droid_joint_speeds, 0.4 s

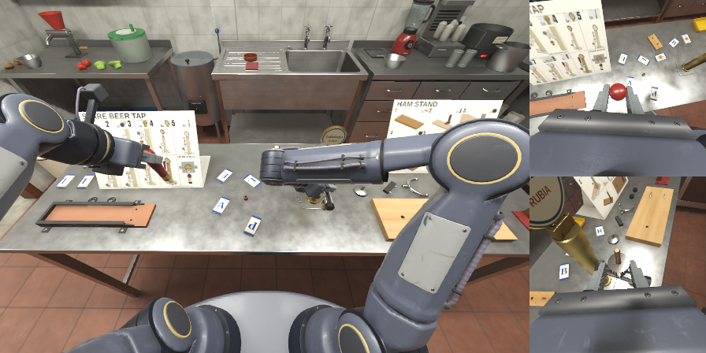R joints -8 33 35 110 -75 101 137, 431 -186 194, 31 -73 -61, -92 -40 0, 41. L joints 36 -24 25 108 11 56 -35, 389 266 333, 60 -16 -79, -26 -97 0, 28. Torso joints 526. Base. Head 0 49. Camera 49 0 657, 66 0 -75, 0 -100 0

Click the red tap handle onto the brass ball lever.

[0.15, -0.15, -0.03, 0.12, -0.05, -0.14, -0.09, 0.63, 0.00, -0.01, 0.00, 0.00, 0.00, 0.00, 0.00, 1.00, 0.000, 0.001, 0.001, 0.005, 0.00, 0.00]
